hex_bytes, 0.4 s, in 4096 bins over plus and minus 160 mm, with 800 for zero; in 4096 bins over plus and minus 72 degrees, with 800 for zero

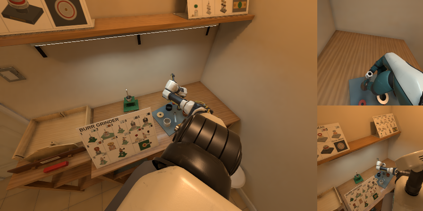R 191 642 696, -2 91 42, 100 0 4, 4, tips 15 33 124, 15 60 126, 7 45 63, -10 42 56, -22 42 51. Base. Head -55 49. Camera 772, 0 75 66, 100 0 0

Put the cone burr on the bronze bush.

86966A64284580476BFFF800800800800800800800800800800800800800800800800800800800800
